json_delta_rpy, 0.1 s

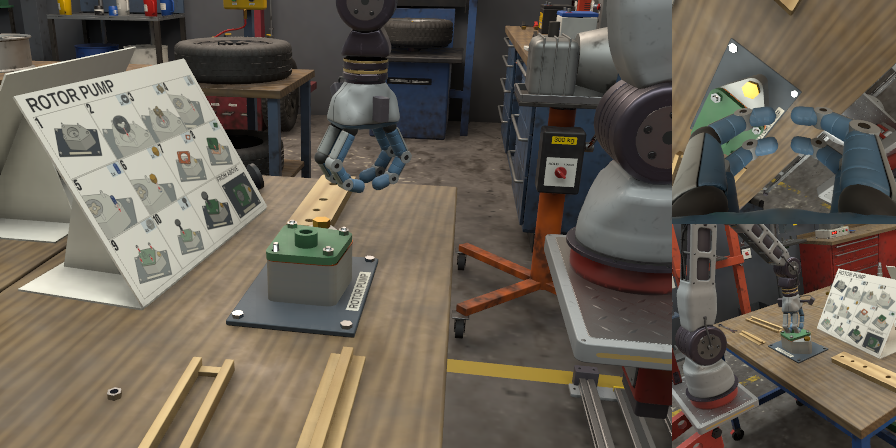R 679 20 125, 1 0 -100, -79 -61 -1, 14, tips 19 -15 131, 18 15 130, -18 15 130, -18 -15 130. Base. Camera 554 923 405, 16 -92 -34, -98 -18 1

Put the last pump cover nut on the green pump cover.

{"arm": {"position": {"x": 3.5, "y": 8.8, "z": 10.0}, "rotation": {"roll": 0.0, "pitch": 0.0, "yaw": 5.0}, "grip": 0.12, "index": {"index_x": 0.0, "index_y": 1.1, "index_z": -0.1}, "ring": {"ring_x": 0.0, "ring_y": -1.5, "ring_z": 0.1}}}
